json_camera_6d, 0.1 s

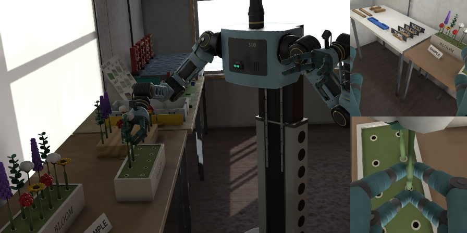R -159 89 1768, -16 87 -47, -96 -1 29, 2, tips 19 -8 131, 19 11 131, -19 6 130, -19 -4 130. L 381 -132 1404, -79 44 -43, -59 -32 74, 112, tips 19 66 131, 19 -66 131, -19 -66 131, -19 66 131. Base. Camera 752, -8 -95 -29
{"right": {"position": [-0.159, 0.089, 1.768], "rotation": [-0.243, -0.499, -0.832, -0.958, -0.014, 0.288], "gripper": 0.002, "thumb": [0.019, -0.008, 0.131], "index": [0.019, 0.011, 0.131], "middle": [-0.019, 0.006, 0.130], "ring": [-0.019, -0.004, 0.130]}, "left": {"position": [0.381, -0.132, 1.404], "rotation": [-0.187, -0.841, -0.507, -0.587, -0.318, 0.744], "gripper": 0.112, "thumb": [0.019, 0.066, 0.131], "index": [0.019, -0.066, 0.131], "middle": [-0.019, -0.066, 0.131], "ring": [-0.019, 0.066, 0.131]}, "base": [0.000, 0.000, 0.000]}

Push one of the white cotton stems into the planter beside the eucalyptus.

{"right": {"position": [-0.158, 0.093, 1.769], "rotation": [-0.244, -0.495, -0.834, -0.958, -0.014, 0.288], "gripper": 0.000, "thumb": [0.019, 0.011, 0.121], "index": [0.019, -0.021, 0.112], "middle": [-0.019, -0.020, 0.113], "ring": [-0.019, 0.023, 0.112]}, "left": {"position": [0.381, -0.131, 1.403], "rotation": [-0.188, -0.841, -0.507, -0.587, -0.318, 0.745], "gripper": 0.112, "thumb": [0.019, 0.066, 0.131], "index": [0.019, -0.066, 0.131], "middle": [-0.019, -0.066, 0.131], "ring": [-0.019, 0.066, 0.131]}, "base": [0.000, 0.000, 0.000]}
